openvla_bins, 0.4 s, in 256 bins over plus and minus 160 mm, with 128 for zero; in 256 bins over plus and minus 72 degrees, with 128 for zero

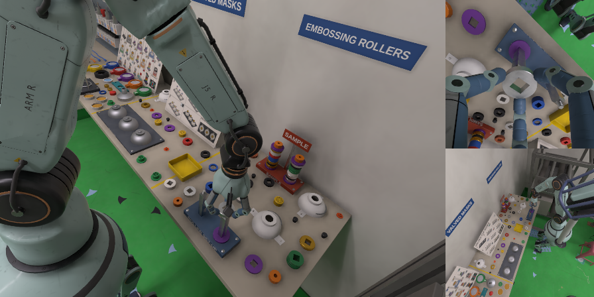R 11 162 602, -10 76 64, -79 -45 41, 40, tips 0 -28 146, 24 14 146, -25 14 146. Base. Camera 678, 11 -76 -65

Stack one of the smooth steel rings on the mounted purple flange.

128 140 136 128 129 129 46 128 128 128 128 128 128 128 128 128 128 128 128
